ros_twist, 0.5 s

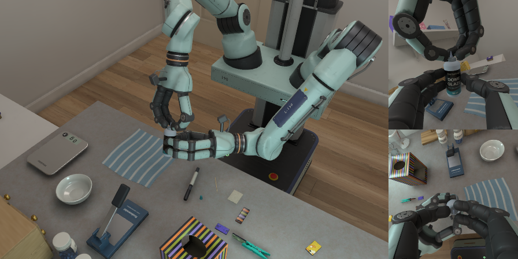R 751 -43 200, 40 13 -91, -22 -95 -24, 6, tips 0 -17 159, 15 10 159, -15 14 161. L 762 -31 156, 62 -78 10, -69 -60 -40, 29, tips 0 26 176, 15 -26 178, -15 -26 178. Camera 1286 394 843, -60 -40 -69, -56 83 0

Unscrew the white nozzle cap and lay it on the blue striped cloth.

right_twist: {linear: {x: -0.001, y: 0.001, z: -0.001}, angular: {x: -0.35, y: -0.11, z: 0.80}}
right_gripper: {position: 0.000}
right_thumb: {thumb_x: 0.000, thumb_y: 0.018, thumb_z: -0.010}
right_index: {index_x: 0.000, index_y: -0.013, index_z: -0.006}
right_middle: {middle_x: 0.000, middle_y: -0.018, middle_z: -0.011}
left_twist: {linear: {x: 0.000, y: 0.000, z: 0.000}, angular: {x: 0.00, y: 0.00, z: 0.00}}
left_gripper: {position: 0.014}
left_thumb: {thumb_x: 0.000, thumb_y: 0.000, thumb_z: 0.000}
left_index: {index_x: 0.000, index_y: 0.000, index_z: 0.000}
left_middle: {middle_x: 0.000, middle_y: 0.000, middle_z: 0.000}
